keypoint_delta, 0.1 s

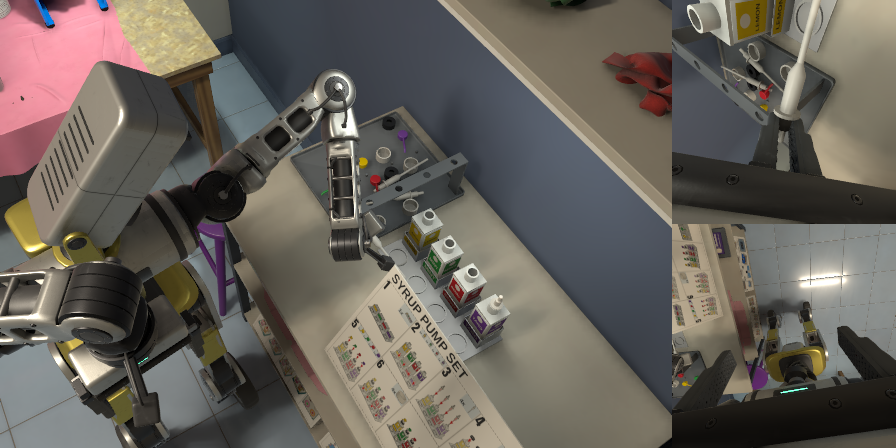R -191 716 233, 0 100 0, -79 0 -62, 110. L 106 1134 713, 22 73 65, -74 56 -38, 12. Base. Camera 1302, 3 84 54, 100 -4 0

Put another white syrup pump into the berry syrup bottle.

R500500500 L521484496557474508541486487 B500500500
